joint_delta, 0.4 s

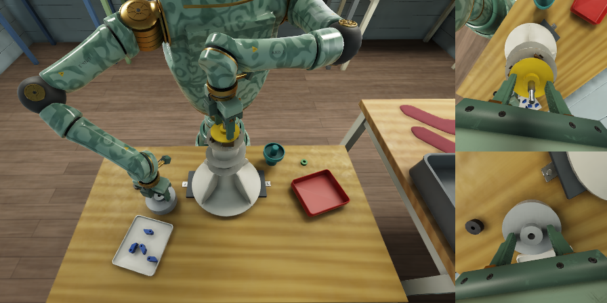R joints 71 69 -110 110 -136 64 -107, 337 -368 55, -1 -2 -100, 62 78 -2, 59. L joints 100 -7 -86 91 132 -116 55, 359 -113 346, 0 1 -100, 99 15 1, 54. Torso joints 335. Base. Camera 743 -247 794, -55 20 -81, 36 93 -1

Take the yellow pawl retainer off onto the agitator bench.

L499501500500499500499460 B500500500
